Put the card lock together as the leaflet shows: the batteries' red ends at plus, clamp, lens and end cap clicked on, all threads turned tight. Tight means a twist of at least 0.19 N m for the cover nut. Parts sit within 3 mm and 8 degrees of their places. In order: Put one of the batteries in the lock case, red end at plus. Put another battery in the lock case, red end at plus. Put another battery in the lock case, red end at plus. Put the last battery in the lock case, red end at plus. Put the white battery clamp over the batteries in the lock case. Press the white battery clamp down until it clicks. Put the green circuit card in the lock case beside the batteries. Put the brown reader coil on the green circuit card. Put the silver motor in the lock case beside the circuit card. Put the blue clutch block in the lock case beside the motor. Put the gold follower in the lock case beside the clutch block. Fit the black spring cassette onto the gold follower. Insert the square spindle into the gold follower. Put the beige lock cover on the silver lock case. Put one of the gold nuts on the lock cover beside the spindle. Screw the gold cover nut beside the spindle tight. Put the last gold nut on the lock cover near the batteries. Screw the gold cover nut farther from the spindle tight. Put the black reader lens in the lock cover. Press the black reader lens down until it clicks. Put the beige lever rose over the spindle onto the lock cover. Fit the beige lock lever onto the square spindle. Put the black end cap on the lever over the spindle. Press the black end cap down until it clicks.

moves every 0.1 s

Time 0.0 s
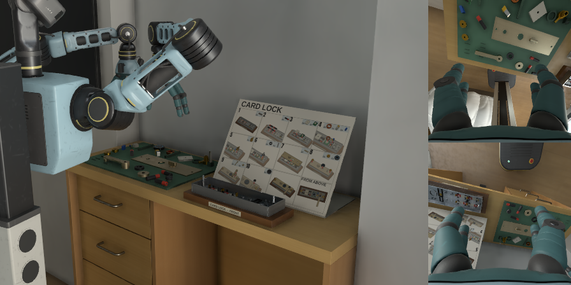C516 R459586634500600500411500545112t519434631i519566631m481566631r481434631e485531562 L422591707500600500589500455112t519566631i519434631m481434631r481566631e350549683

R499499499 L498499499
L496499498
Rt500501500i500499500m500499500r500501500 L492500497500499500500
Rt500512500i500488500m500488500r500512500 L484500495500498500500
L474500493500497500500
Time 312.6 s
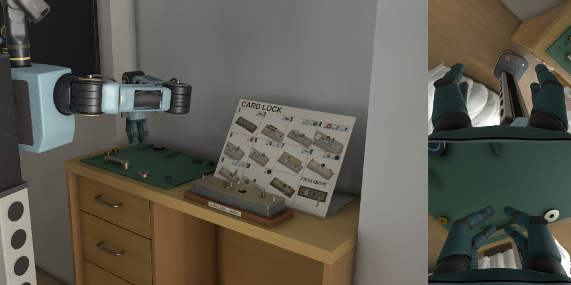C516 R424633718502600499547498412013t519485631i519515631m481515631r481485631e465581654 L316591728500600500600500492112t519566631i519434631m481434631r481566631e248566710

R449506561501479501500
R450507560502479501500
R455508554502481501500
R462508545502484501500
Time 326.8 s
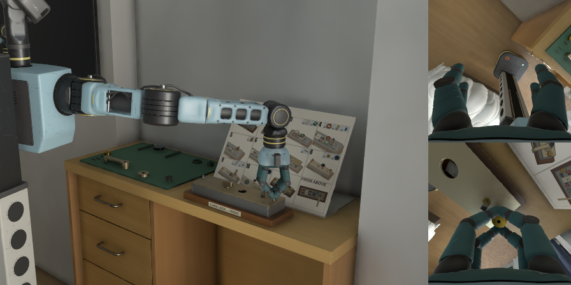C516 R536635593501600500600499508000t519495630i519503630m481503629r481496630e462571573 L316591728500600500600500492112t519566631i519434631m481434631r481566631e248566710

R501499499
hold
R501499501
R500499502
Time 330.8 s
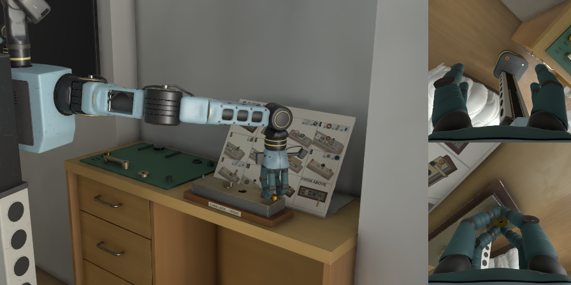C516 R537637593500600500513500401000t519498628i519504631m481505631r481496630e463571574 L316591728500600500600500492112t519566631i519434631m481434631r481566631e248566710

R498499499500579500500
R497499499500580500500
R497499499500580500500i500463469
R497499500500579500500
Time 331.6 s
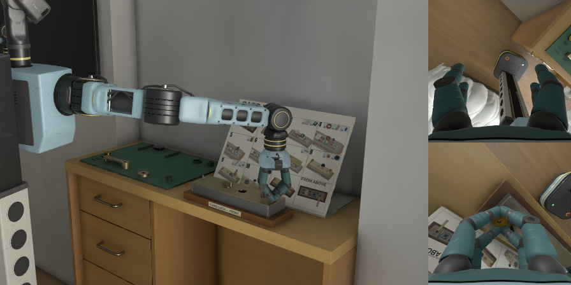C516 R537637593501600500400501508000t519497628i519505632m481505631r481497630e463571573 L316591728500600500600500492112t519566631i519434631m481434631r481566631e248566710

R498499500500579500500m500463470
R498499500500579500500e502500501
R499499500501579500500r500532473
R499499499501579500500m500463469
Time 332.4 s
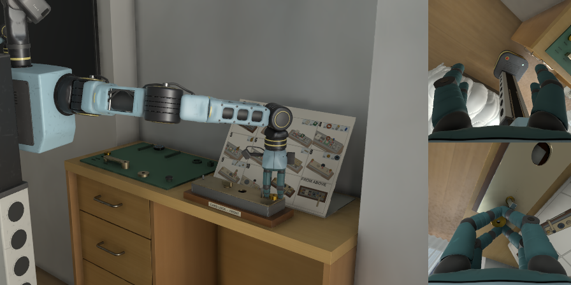C516 R537637593500600500529500596000t519499627i519506632m481507632r481499629e463570574 L316591728500600500600500492112t519566631i519434631m481434631r481566631e248566710

R497499499500580500500t500506497i500479486m500478486r500515490e499501499
R497496499501566500500t500493502i500499496m500497496r500496500
R497490500501542500500t500488504i500506499m500506500r500487504
R497488500r500487504
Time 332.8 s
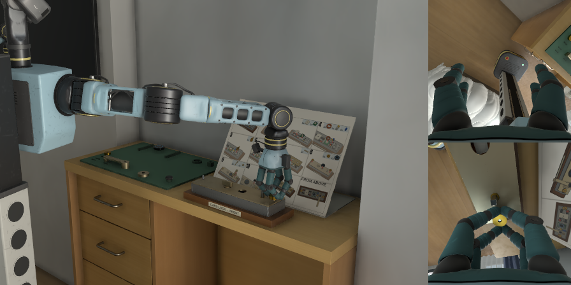C516 R537636593500600500583500556002t519492630i519509631m481510631r481496629e463570574 L316591728500600500600500491112t519566631i519434631m481434631r481566631e248566710

Ri500504500m500504500r500488504
Rr500493502
Rr500497501
Rr500499500
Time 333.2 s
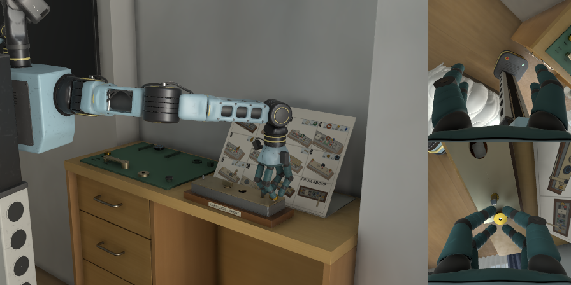C516 R536634593500600500584500554009t519487631i519512631m481512631r481487631e463570573 L316591728500600500600500492112t519566631i519434631m481434631r481566631e248566710

Rr500501500
R499498500500496499500
R499495500500476499500
R500493500500452500500
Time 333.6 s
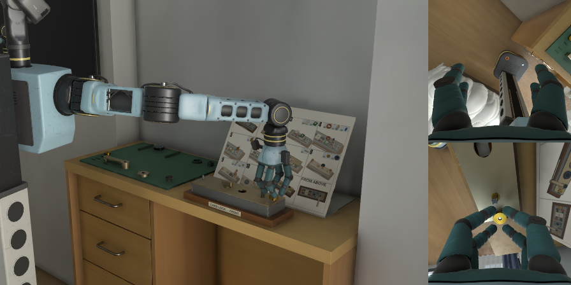C516 R536634593500600500577499564009t519487631i519512631m481512631r481488631e463570573 L316591728500600500600500492112t519566631i519434631m481434631r481566631e248566710

R500493500499433500500
R499496500499424500500e501503500
R499498499499422500500
R499499499500421500500
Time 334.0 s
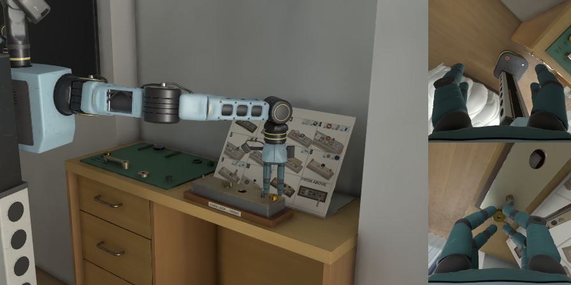C516 R537633593500600500504500600009t519487631i519512631m481513631r481488631e463570573 L316591728500600500600500492112t519566631i519434631m481434631r481566631e248566710

R499499500500421500500
R499499500500421500500
R499499500500421500500
R499499500500421500500e499504499
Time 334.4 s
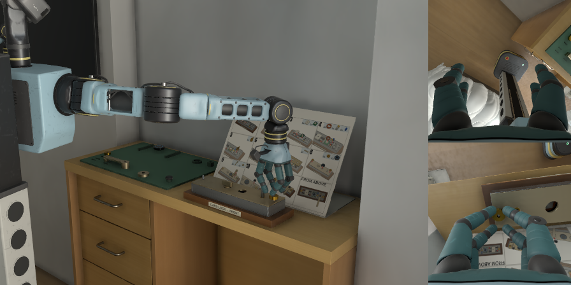C516 R537633593500600500424500565009t519487631i519512631m481513631r481488631e463570573 L316591728500600500600500492112t519566631i519434631m481434631r481566631e248566710

R499499499500421499500
R499499499500421499500
R498499499500421499500
R498499500499421500500
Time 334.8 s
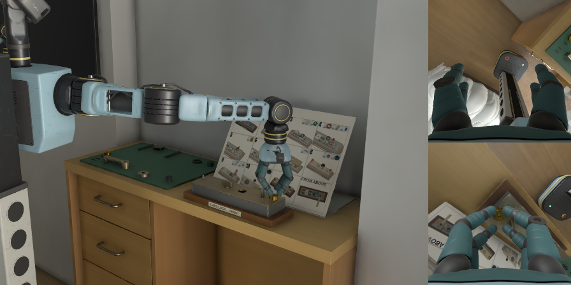C516 R537633593500600500402500482009t519487631i519512631m481513631r481488631e463570573 L316591728500600500600500492112t519566631i519434631m481434631r481566631e248566710

R499499500499421500500
R499499500500421500500e500502500
R499499499500421500500
R499499499500421500500
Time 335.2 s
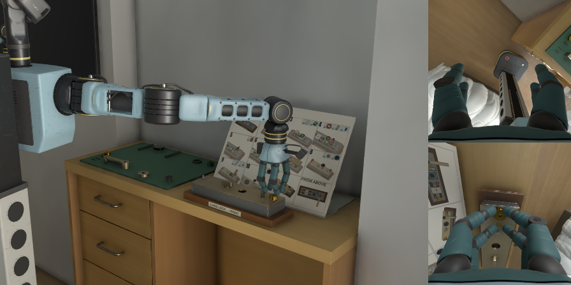C516 R537633593500600500452500412009t519487631i519512631m481513631r481488631e463570573 L316591728500600500600500492112t519566631i519434631m481434631r481566631e248566710

R499499499500421499500
R499499500500421499500
R499499500500421500500e499503499
R499499500500421500500
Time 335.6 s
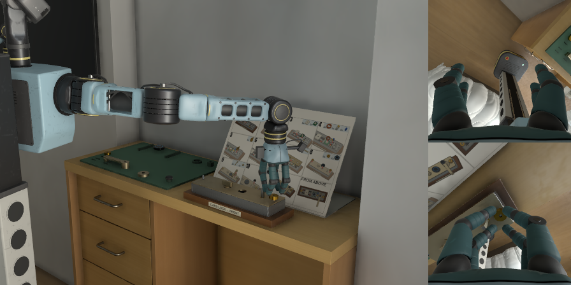C516 R537633593500600500538500408009t519487631i519512631m481513631r481488631e463570573 L316591728500600500600500492112t519566631i519434631m481434631r481566631e248566710

R499499500500421500500
R499500499500421500500t500505500i500495500m500495500r500506500
R499504499500421500500
R499508499500425500500t500505500i500495500m500495500e501504500
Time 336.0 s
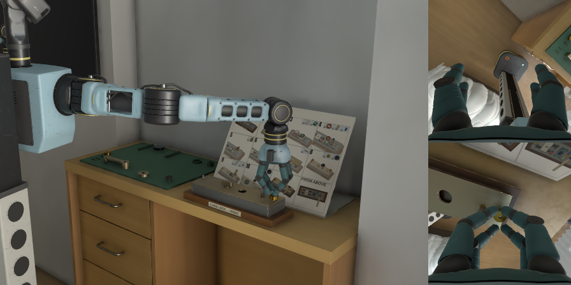C516 R537633593500600500596500472002t519491631i519509631m481509631r481492631e463571573 L316591728500600500600500492112t519566631i519434631m481434631r481566631e248566710

R499511500500446500500t500505500i500495500m500495500r500505500e501505501
R499511500500470500500t500503499i500496498m500496498r500505498e501504501
R499508500t500511494i500483491m500483491r500518490
R499504500500501500500t499514492i500478488m500478488r500523487
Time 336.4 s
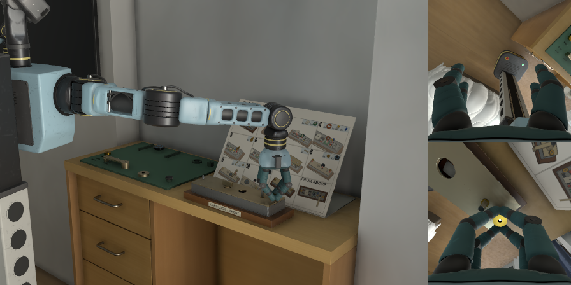C516 R537637593500600500600500508000t519495630i519506630m481506630r481495631e463572573 L316591728500600500600500492112t519566631i519434631m481434631r481566631e248566710

R499501500500524500500t500507497i500488495m500488495r500513494
R499500500500549500500m500488495
R499500500500568500500t500516491i500475484m500474484r500526484
R498500500500576500500t500525483i500464471m500462470r500537470
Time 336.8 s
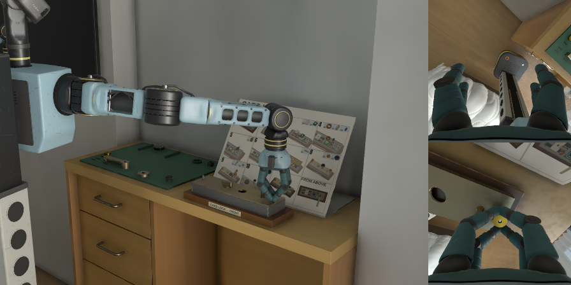C516 R537637593500600500590500457000t519495630i519505630m481507631r481497630e463571574 L316591728500600500600500492112t519566631i519434631m481434631r481566631e248566710

R498500501500578499500i500464471e499500498
R499499500500579499500
R499499500500579499500
R499499500501579500500
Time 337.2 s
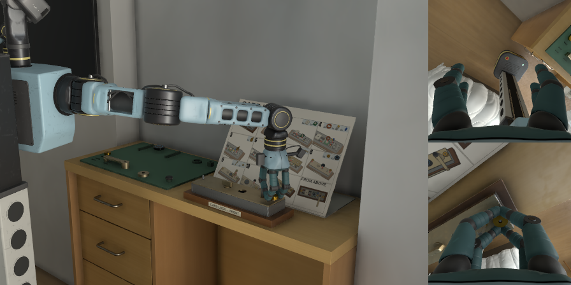C516 R537637593500600500524500403000t519496629i519505630m481507631r481497630e463571574 L316591728500600500600500492112t519566631i519434631m481434631r481566631e248566710

R499499500501579500500
R498499499500579500500e501500500
R498499499500579500500
R498499500500579500500
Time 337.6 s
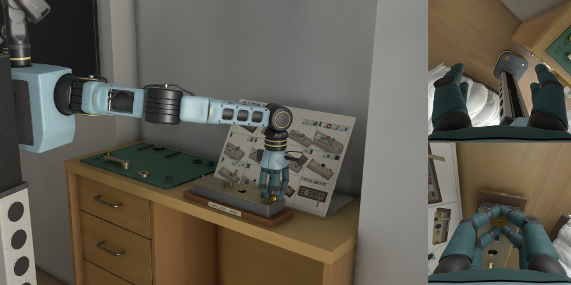C516 R537637593500600500439500421000t519496629i519505630m481506631r481497630e463571574 L316591728500600500600500492112t519566631i519434631m481434631r481566631e248566710

R498499500500579500500e499501499
R498499500500579500500
R498499500500579500500
R497499500500579500500
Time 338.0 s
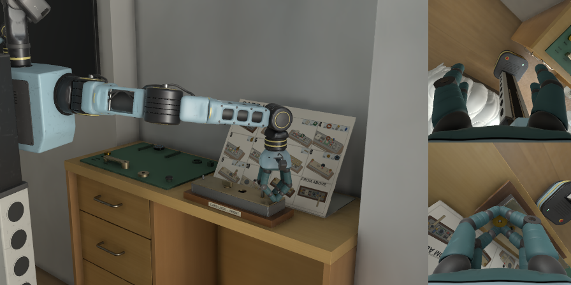C516 R537637593500600500400500497000t519496629i519505630m481506631r481497630e463570574 L316591728500600500600500492112t519566631i519434631m481434631r481566631e248566710

R497499500500579500500
R498499501500579500500e500501500
R499499500500579500500
R500499500501579500500
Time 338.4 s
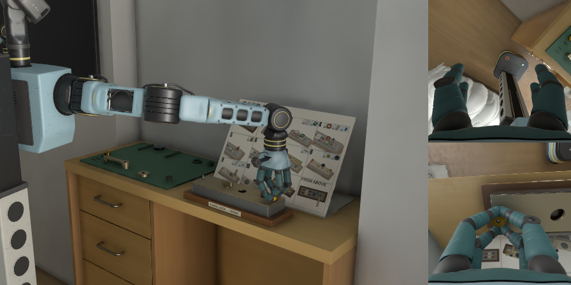C516 R537637593500600500435500576000t520498628i519504630m481506631r481497630e463570574 L316591728500600500600500492112t519566631i519434631m481434631r481566631e248566710

R499499499501579500500t499522485
R499499499501579500500t499521486
R498499499500579500500e500502499
R498499499500579500500t499521487m500463471r500535471
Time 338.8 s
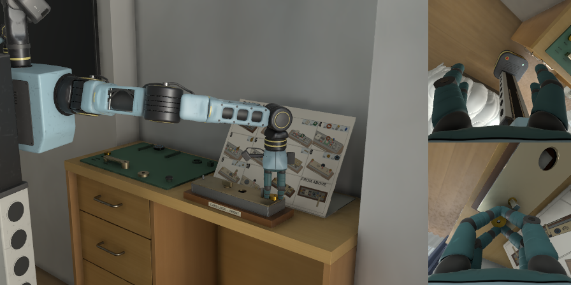C516 R537637593500600500518500598000t520498628i519505631m481506631r481497630e463570574 L316591728500600500600500492112t519566631i519434631m481434631r481566631e248566710

R498498500500579500500t499514492i500472481m500471481r500527481
R497498500500575500500t499501499i500491494m500489494r500507494
R497493500500555500500t499491503i500505500m500504500r500492501
R497489500t499489503i500507500m500506500r500491500
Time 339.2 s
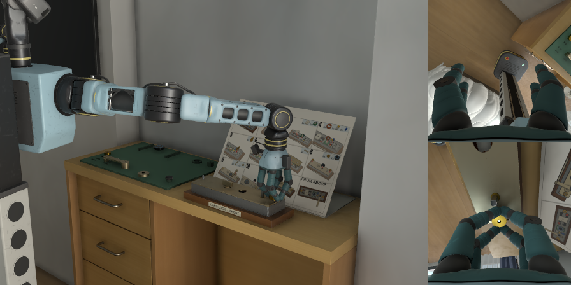C516 R537637593500600499581500558000t519494629i519508631m481508631r481494630e463570574 L317591728500600500600500491112t519566631i519434631m481434631r481566631e248566710

R497489500501512500500r500492501
hold
R499497500
hold
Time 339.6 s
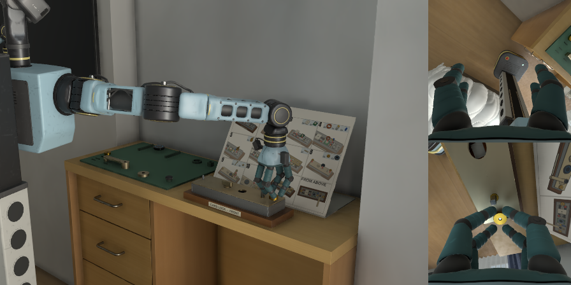C516 R536635593500600500585500553009t518488631i519512631m481512631r481488631e463569574 L316591728500600500600500492112t519566631i519434631m481434631r481566631e248566710

hold
hold
R499495500500475500500
R499493500500450499500
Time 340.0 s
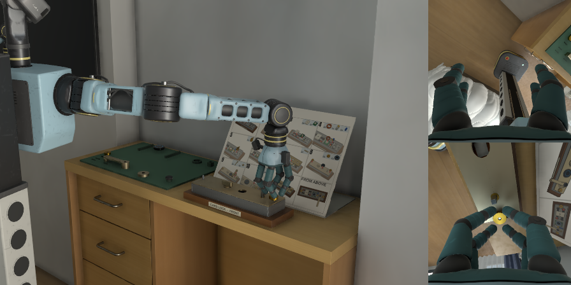C516 R537634593500600500577500564009t518488631i519512631m481513631r481487631e463569574 L316591728500600500600500492112t519566631i519434631m481434631r481566631e248566710

R500493500500431499500e500502499
R499495499499424500500e500502500
R499497500499422500500e500503500
R499499499499421500500
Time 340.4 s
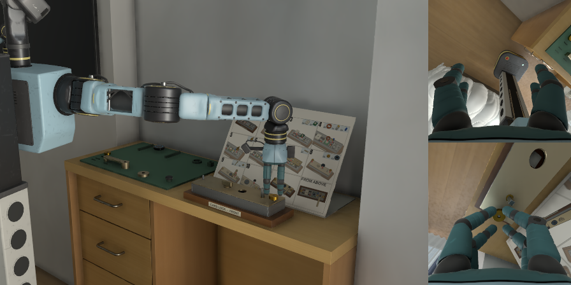C516 R537633593500600500504500600009t518488631i519512631m481513631r481487631e463569573 L316591728500600500600500492112t519566631i519434631m481434631r481566631e248566710

R499499500500421500500
R499500500500421500500
R499499500500421500500
R499499499500421500500e499504499
